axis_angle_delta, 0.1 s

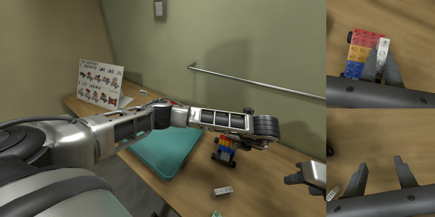R 438 -211 866, 28 4 -96, 13 -99 0, 46. L 529 -40 837, 49 5 -87, 12 -99 1, 14. Base. Head 35 38. Camera 106 50 1246, 65 45 -61, 57 -82 0

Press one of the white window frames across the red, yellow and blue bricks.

right position: 0.2 0.0 -0.1; rotation: 0.12 0.99 0.00 0.3
left position: -0.2 0.3 -2.8; rotation: -0.03 1.00 0.01 2.5; gripper: 0.0
base: 0.0 0.0 0.0
